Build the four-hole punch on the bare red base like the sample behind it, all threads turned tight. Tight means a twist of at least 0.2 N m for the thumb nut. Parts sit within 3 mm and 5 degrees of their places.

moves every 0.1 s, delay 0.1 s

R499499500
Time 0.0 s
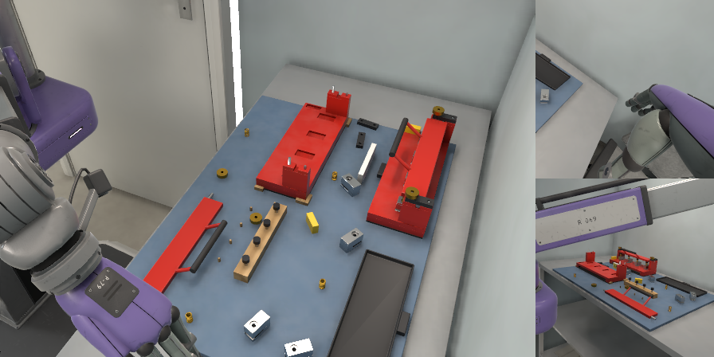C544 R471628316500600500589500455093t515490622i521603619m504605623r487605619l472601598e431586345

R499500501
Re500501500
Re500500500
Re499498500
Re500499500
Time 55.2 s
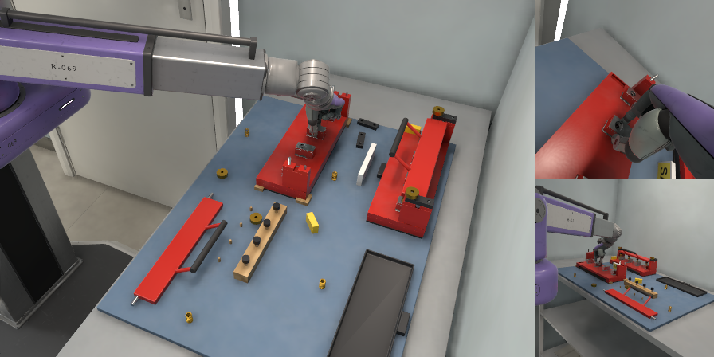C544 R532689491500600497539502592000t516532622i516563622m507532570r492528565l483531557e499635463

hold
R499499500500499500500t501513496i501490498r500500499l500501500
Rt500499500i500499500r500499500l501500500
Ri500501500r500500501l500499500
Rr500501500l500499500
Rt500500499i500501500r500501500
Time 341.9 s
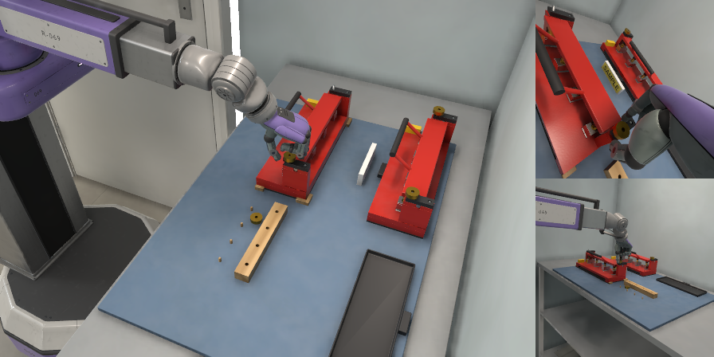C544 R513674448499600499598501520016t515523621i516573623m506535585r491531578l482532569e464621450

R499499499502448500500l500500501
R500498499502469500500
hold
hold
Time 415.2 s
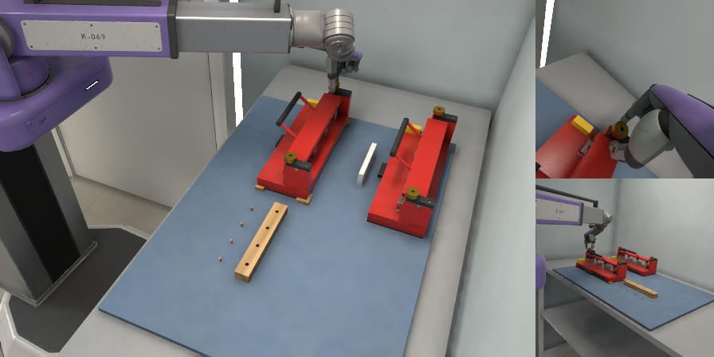C544 R543673516500600500533500594013t515522622i516569623m507533574r492528568l482531560e512621486

Ri499502500m500503506l500501503
Rt500505500i500496500m499502507r500501504l500501506
R499498500500501500500t500506500i500495500r500501503
Rt500506500i500494500
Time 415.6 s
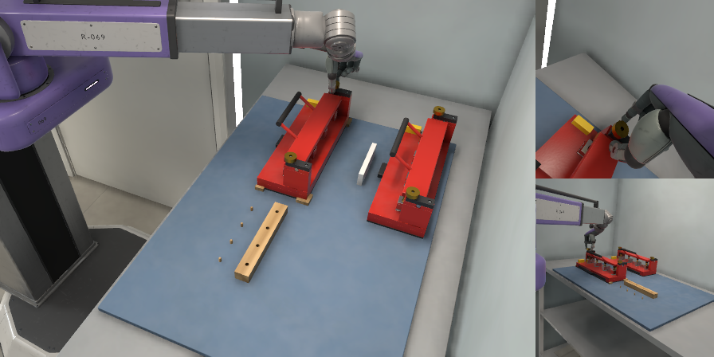C544 R543673516499600501532499595015t515523622i515571623m507536583r491530576l482532567e513621486

R499499501500501500500t500504499i500495500
R499499500500502500500t501515495i502483497m501499497r500499497l501500498
Rt502519493i503479495m501498496r500499496l501499496
R498499499500513499500i503482495m500498496r500499496l502499496
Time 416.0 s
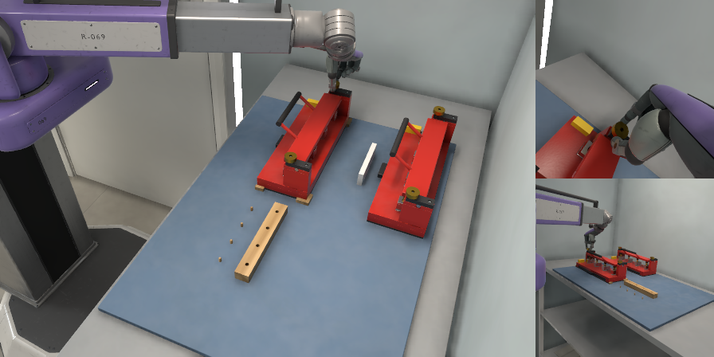C544 R543673516499600501534500594006t515529622i515565623m506536586r491531578l482532570e512621486

R498499499500534500500t501515495i502484496m500498496r500499496l502499496
R498499499499551500500t501511497i501489498m500498496r500499496l501500496
R498499499499557500500t502508498i501492499m500499496r500499496l501499496
R498499499500557500500t503506499i501495499m500499496r500499496l501499496
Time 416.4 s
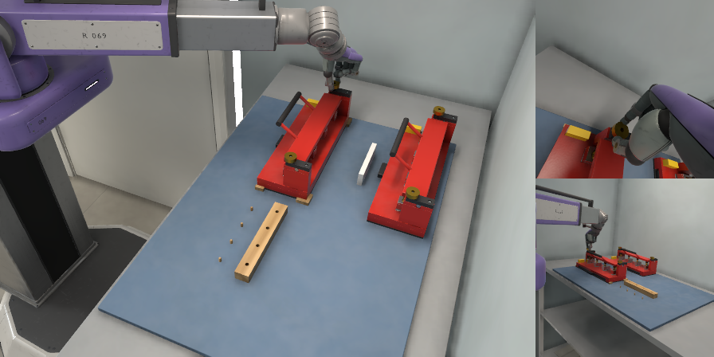C544 R543673516499600500569501573004t514529622i515564622m506533581r492530573l484531564e502621490

R498499500500558499500t502504499i500496499m500499497r500499496l500500498
R498499501499559499500t502503499i500496499m500500498r500500497l500501501
R498499501499558500500t501502499i500497499m500501500r500501499l500501503
R499499500499557500500m500502502r500501501l500501504
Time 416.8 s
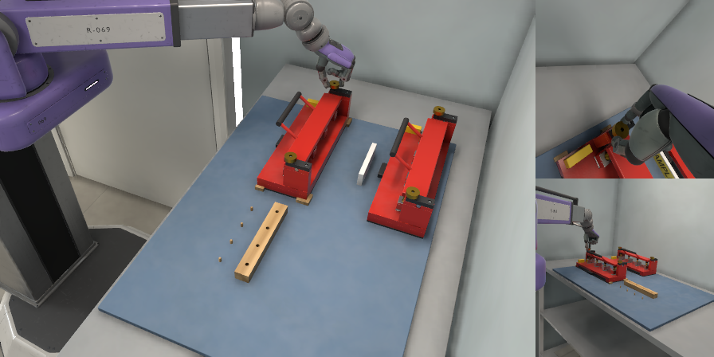C544 R543673516499600501600501501004t515530622i515566623m507532577r492529570l483531560e491621505

R499499500498558500500t502505499i501492499
R499499500498559500500t502510498i502488498m500500499r500500497l501500500
R499499500499559500500t502512497i502486497m500499496r500499496l501500497
R499499500499559501500t502511497l501500496
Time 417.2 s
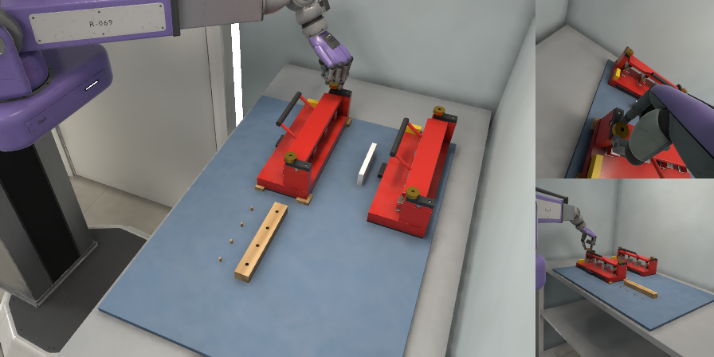C544 R543673516500600502570501429004t515530622i516565623m507534578r492530571l483531563e497621523

R499499501499558502500t502508497i501491498m500499496r500499496
R499499501499558502500t501506498i500493499m500500496r500500496
R500499501499557501500t501508498i501490498m500500498
R500499501499546501500t502514496i503484496l500500501
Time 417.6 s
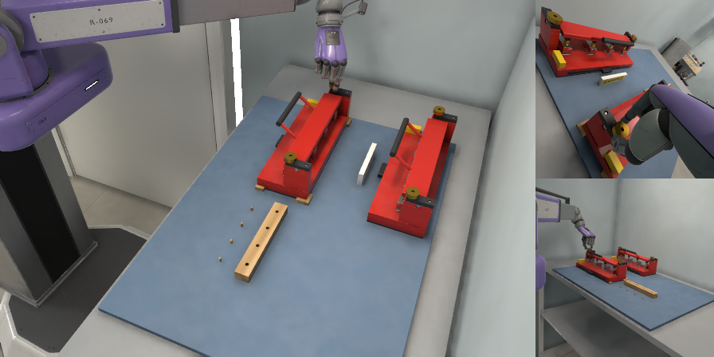C544 R543673516500600501496501400004t515530621i515566623m507533573r492529567l484531559e516621534

R499499500500524501500t502518494i503479495r500500497l500500501
R499499500500508501500t503515495i503481495m500500499l501500500
Rt503516495i503480495m500500498l501500499
Rt502512496i502485497
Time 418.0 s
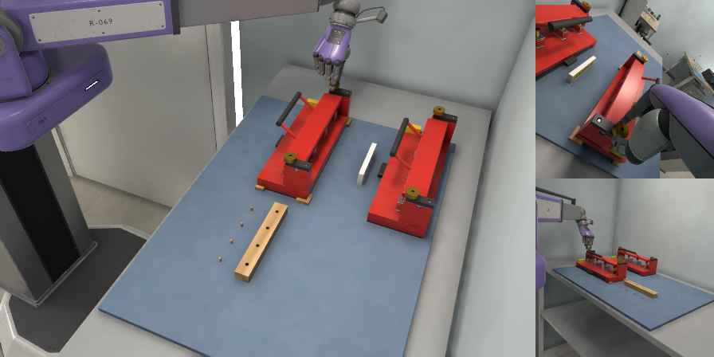C544 R543673516500600501456501410003t515531622i515565623m507533572r492529566l483531558e528621534

Rt501507498i500490498
R499499500500499500500t500502499i500497499m500500501r499500500l500500501
R499499500501495500500t499500500i500501500r500500501
R499499500501477500500t500500499
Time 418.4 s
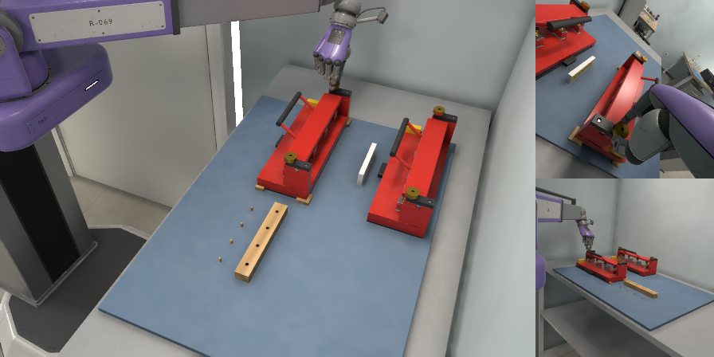C544 R543673516500600500456500410004t515530622i515565623m507533571r492529565l483531557e528621534

R499499500500456500500t500499500i500501500
R498499500500445499500
R498498500500442499500t500497500i500502500
R498498499500442499500t500493500i501505500m500500504r500500503l500500503
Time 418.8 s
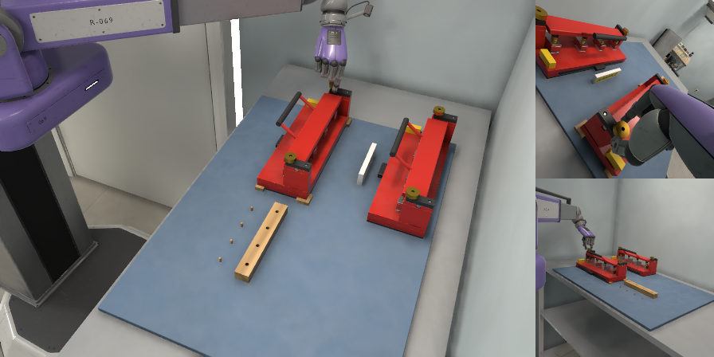C544 R543673516499600501505501400007t515528622i515569623m507533572r493529566l483531558e515621534

R499498499500442499500t500494500i500506500m500500506r499500505l500499505
R499499499501441498500i500503500m500500508r499500506l499501509
R499499499501441498500m500500507r499502507
R498499498501442498500m500501506l500501505
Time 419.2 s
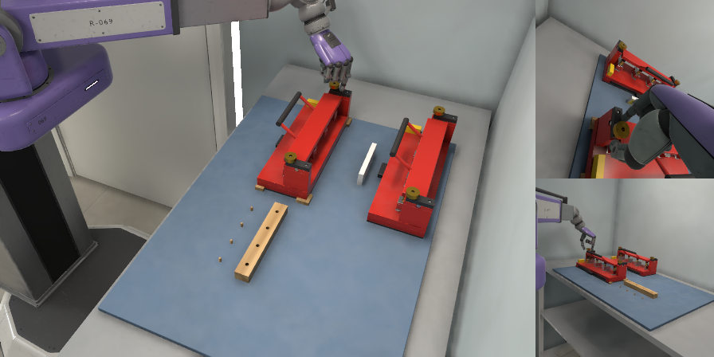C544 R543673517498600500569502428015t515523622i516573623m507533576r492529570l483530561e497621522

R499498498501442499500m500501503r500502504
R499498498501442499500m500501503l500501502
R500498498501442498500m500501502l500501502
R500499498502442499500m500501502l500501503
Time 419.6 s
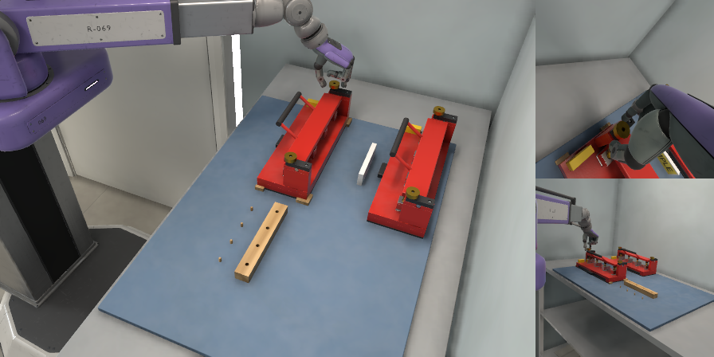C544 R543673516498600500599502511016t515522622i516573623m507534583r492531577l482532568e492621504

R500499498502442499500m499501502
R500498499502442499500m499501502
R500498499502446499500m500502501
R501498499502464500500
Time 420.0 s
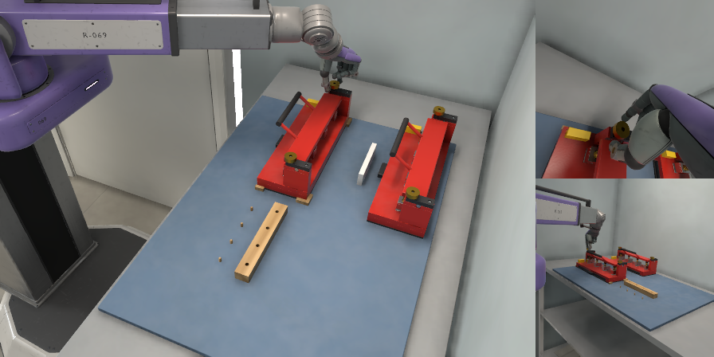C544 R543673516500600499561501580016t515522622i516573623m506535586r492531578l482532570e504621489

Rm500501501
hold
hold
R499499499500499500500
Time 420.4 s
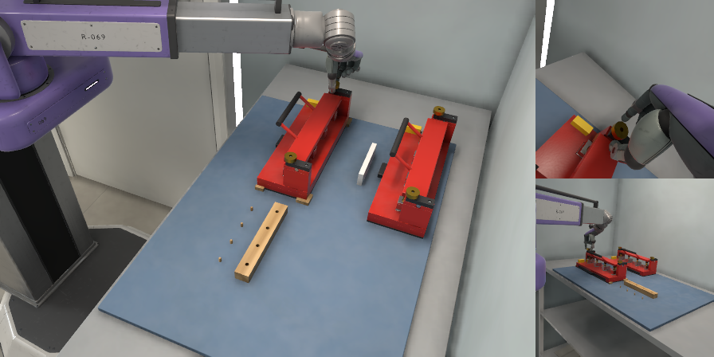C544 R543673516500600501533499594017t515522622i516573623m506536587r492531578l482532570e512622486

Rt500501501i500497500
R498499500500501500500t500504501i500494500
Ri500494499
R498498499t500505500i500495500
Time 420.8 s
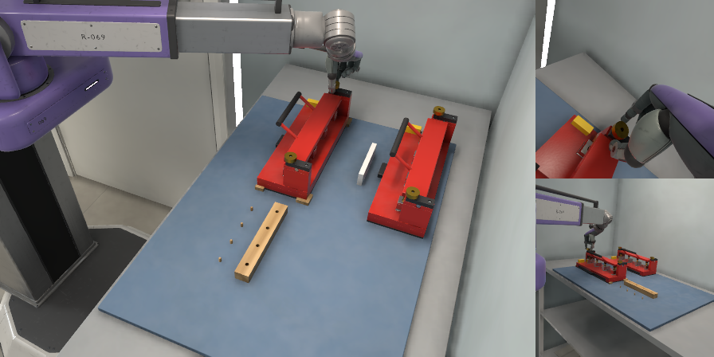C544 R543673516500600501533499594013t515524622i516569623m506536587r492531578l482532570e513622486

R499498499500501500500t500504499i500496500m500500499
R499499499500502500500t501516495i502484497m500499497r500499497l501500498
R499499499500505500500t503528488i505470490m500498496r500499496l501499496
R498499499500523500500t503526489m500498496r500499496l502499496
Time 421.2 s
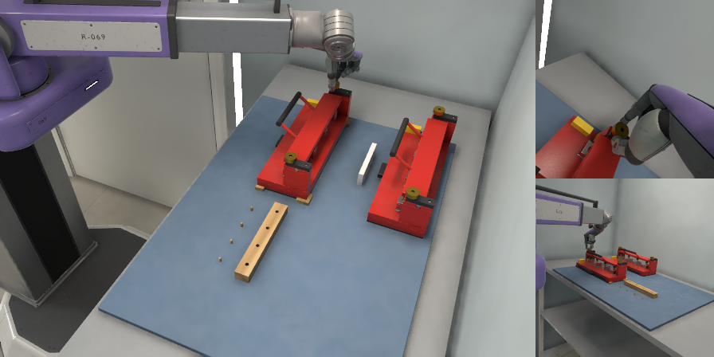C544 R543673516500600501534499594006t515529622i516565623m506536586r492531578l482532570e512621486

R498499499500544500500t502522491i504475492m500498496r500499496l502499496
R498499499499555500500t502519493i504479494m500498496r500499496l502500496
R498499499499557500500t502516495i503481495m501499496r500499496l501499496
R498499499499558500500t502513496i502484496m501499496r500499496l501499496
